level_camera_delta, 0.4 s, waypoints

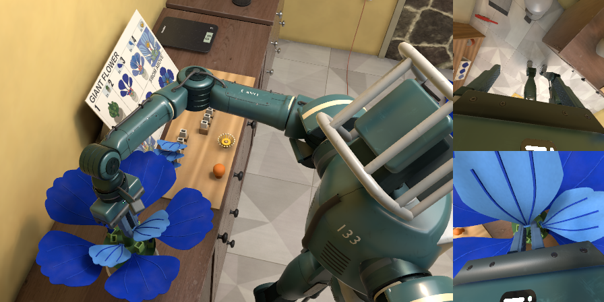R -163 985 569, 21 97 -14, -51 -1 -86, 11. L 13 944 220, 0 100 0, -21 0 98, 110. Base. Camera 1242, 4 78 63, 100 -5 0

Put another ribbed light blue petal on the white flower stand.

R502511500501500500498 B500500500
